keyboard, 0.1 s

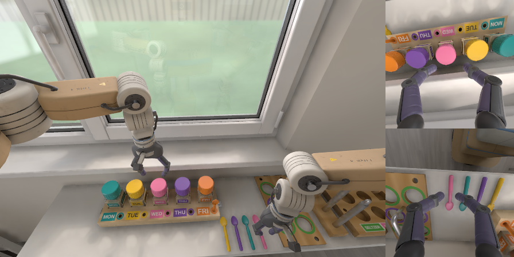R 248 600 202, 1 100 0, -100 1 -7, 21, tips 0 -19 146, 0 19 146. L -138 457 336, 0 100 0, -100 0 4, 53, tips 0 35 146, 0 -35 147. Base. Camera 655, 0 61 79, 100 0 0

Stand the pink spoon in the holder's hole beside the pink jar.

R> f7 j1 L> x1
